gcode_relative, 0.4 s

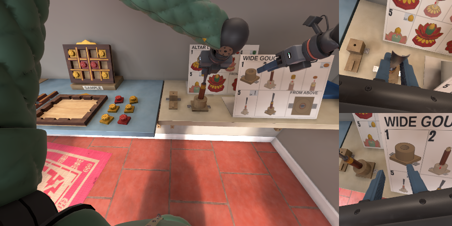R 657 -288 243, 64 34 -69, 47 -88 0, 44. L 682 -65 209, 68 11 -72, 14 -99 -2, 20. Base. Camera 141 11 411, 74 13 -66, 18 -98 0

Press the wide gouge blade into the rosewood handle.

T1 G91 G1 X0.2 Y0.0 Z-0.1
T2 G91 G1 X0.0 Y-0.4 Z-4.1 A0.0 B0.0 C0.0 S0.0
